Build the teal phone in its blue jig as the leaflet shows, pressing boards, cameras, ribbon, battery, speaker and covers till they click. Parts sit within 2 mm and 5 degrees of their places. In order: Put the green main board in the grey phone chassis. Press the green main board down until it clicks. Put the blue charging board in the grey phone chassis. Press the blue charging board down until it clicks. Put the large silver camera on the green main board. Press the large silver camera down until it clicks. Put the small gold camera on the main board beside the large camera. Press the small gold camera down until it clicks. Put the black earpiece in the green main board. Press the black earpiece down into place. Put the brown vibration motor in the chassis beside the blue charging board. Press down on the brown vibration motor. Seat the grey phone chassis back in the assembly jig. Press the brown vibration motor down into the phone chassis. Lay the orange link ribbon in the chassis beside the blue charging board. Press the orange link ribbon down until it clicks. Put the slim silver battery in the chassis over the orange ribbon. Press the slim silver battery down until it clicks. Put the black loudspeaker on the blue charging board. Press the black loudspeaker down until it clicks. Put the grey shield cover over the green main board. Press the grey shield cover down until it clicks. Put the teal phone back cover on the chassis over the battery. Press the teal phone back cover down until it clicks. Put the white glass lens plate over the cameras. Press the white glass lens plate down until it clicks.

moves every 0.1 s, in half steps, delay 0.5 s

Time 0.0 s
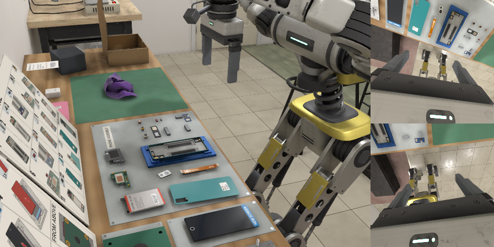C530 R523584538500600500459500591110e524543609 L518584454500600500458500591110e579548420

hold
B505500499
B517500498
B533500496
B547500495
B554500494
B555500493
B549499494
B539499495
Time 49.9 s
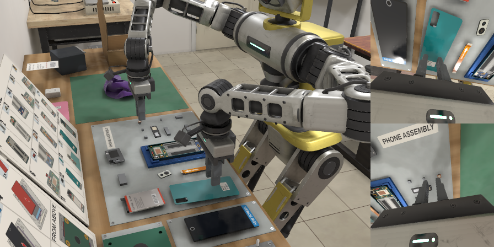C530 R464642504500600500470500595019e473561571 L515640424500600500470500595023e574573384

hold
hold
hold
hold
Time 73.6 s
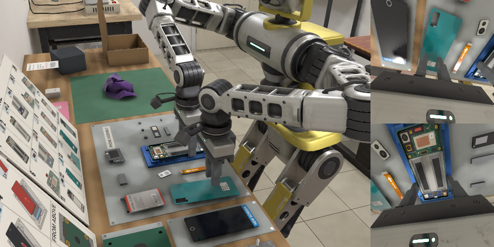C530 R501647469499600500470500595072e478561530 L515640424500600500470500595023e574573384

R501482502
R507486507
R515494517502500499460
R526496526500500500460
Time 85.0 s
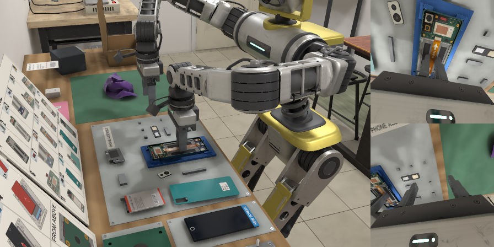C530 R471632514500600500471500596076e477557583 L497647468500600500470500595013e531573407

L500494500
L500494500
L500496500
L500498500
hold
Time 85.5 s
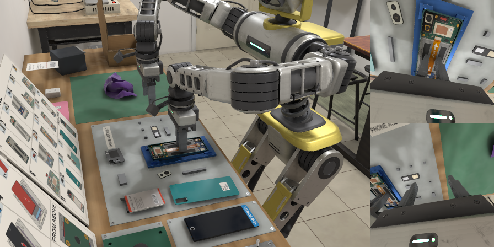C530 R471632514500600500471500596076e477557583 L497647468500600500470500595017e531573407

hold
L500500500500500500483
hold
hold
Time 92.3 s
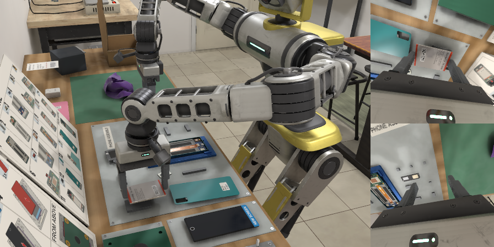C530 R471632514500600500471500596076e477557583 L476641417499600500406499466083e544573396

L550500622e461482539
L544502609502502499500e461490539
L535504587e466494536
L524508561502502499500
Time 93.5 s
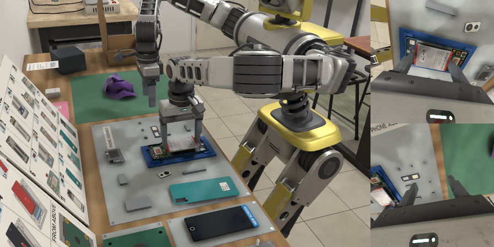C530 R471632514500600500471500596076e477558583 L496643468500600500405500469083e531566409

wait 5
L502504499
L502506499
L500510500
L500510500
L500508500
hold
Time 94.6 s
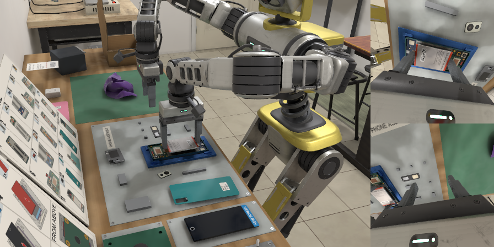C530 R471632514500600500471500596076e477558583 L496644468500600500405500470083e531567409

hold
L501502502500500500510
L501502502500500500504
hold
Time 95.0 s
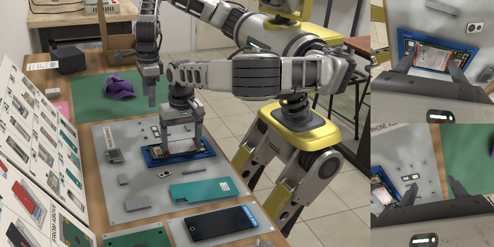C530 R471632514500600500471500596076e477558583 L497646468500600500405500470083e531568409

L500498500
L500496500
hold
L500496500
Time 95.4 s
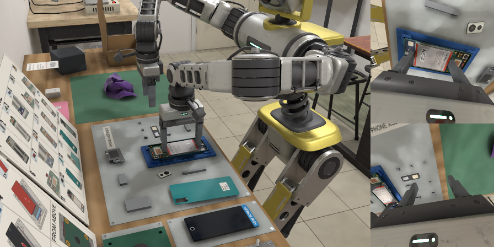C530 R471632514500600500471500596076e477558583 L497646468500600500405500470093e531568409

hold
hold
hold
L499500498500500500460
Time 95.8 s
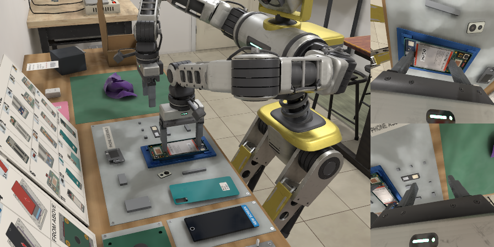C530 R471632514500600500471500596076e477558583 L497646468500600500405500470087e531568409

L500500500500500500460
L500500500500500500460
L500500500500500500473
hold
hold
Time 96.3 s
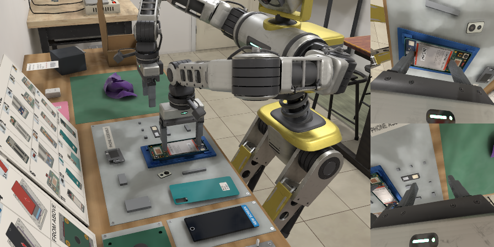C530 R471632514500600500471500596076e477558583 L497645468500600500405500470087e531568409

hold
hold
L498502501
L496504498
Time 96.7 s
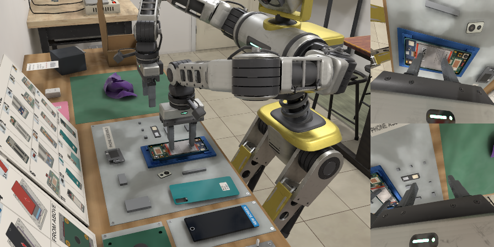C530 R471632514500600500471500596076e477558583 L497645468500600500405500470039e531568409

L496508498
L499512498
L499514498
L499518498
L499518498
hold
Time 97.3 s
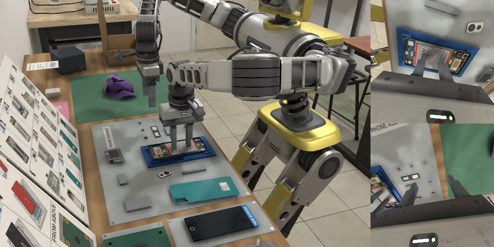C530 R471632514500600500471500596076e477558583 L496646468500600500405500469031e531568409

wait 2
L499504498
L499492498500502500500
R500500493 L499486498
R505498485 L501484497500506500500
R510500468 L504484491500518500500
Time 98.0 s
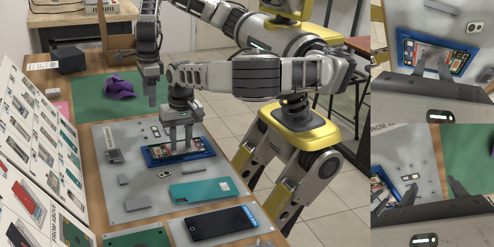C530 R471632514500600500471500596076e477558583 L496646468500600500405500470031e531568409

R514500451 L509484480500530500540
R519502439 L516488464500542500540
R521506435 L521494451500552500530e539496464
R517518444 L526498436500562500500
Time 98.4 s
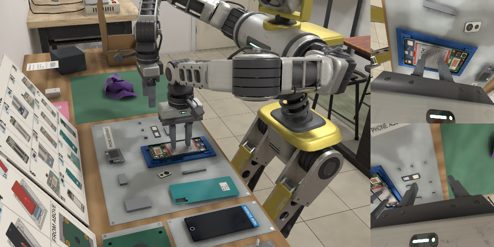C530 R471632513500600500471500596076e477558583 L496644467500600500404500471031e531568408

R512532459 L532500426500568500500
R507546477e492514468 L537502416500572500500
R502552492 L538500413500576500500
R500540500 L537500416500576500500
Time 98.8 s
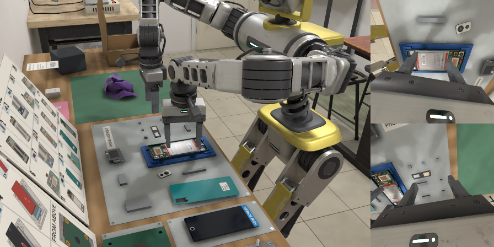C530 R474633502500600500471500596076e475557573 L498641462500600500400500496081e535567405

R500524500 L534500422497574499500
R500510500 L529500433497570499500
L523500446499566498500e553508483
L516504464500558500500e537504491
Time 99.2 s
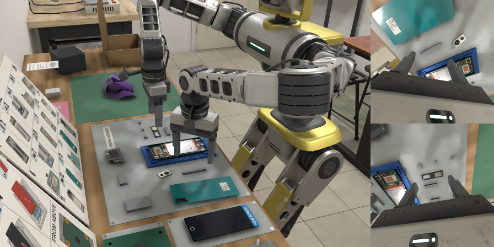C530 R477640495500600500471500596076e473558562 L506641445500600501410500545081e549568394

L510506478500548500500e521502496
L505508490500534500500
L500508496500520500500
L500508500500510500500
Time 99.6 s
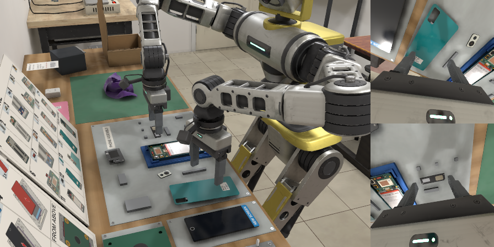C530 R477645494500600500471500596076e472561561 L513641430500600500445500584081e566572386

hold
L500502500
hold
hold
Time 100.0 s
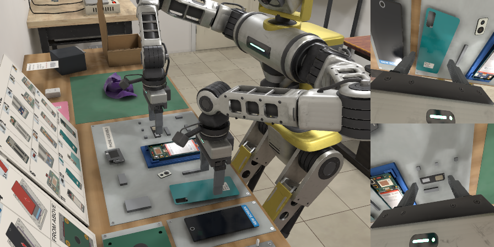C530 R477645495500600500471500596076e472561561 L514643426500600500474499597081e572573384

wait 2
R498502501
R498508501
R498514501
R500518500
R500518500
R500514500
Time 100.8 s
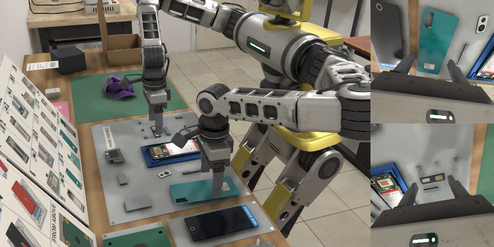C530 R477645495500600500471500596076e472561561 L514643425500600500476500597081e572573384

R500510500
hold
hold
R500500500500500500488
